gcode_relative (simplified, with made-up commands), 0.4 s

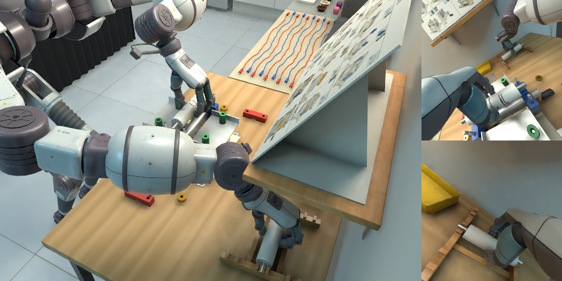R 1051 -212 838, 0 0 -100, 100 6 0, 33, tips 21 32 153, 33 85 155, 8 85 154. L 700 -2 970, -1 0 -100, -100 0 1, 33, tips 21 -31 153, 34 -85 155, 9 -85 154. Base. Camera 1121 -716 1607, -32 65 -68, 89 45 1

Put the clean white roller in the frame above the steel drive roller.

T1 G91 G1 X0.0 Y0.0 Z0.0 A0.0 B0.0 C0.0 S18.3
T2 G91 G1 X6.3 Y1.5 Z17.5 A-0.1 B-1.0 C0.0 S18.3
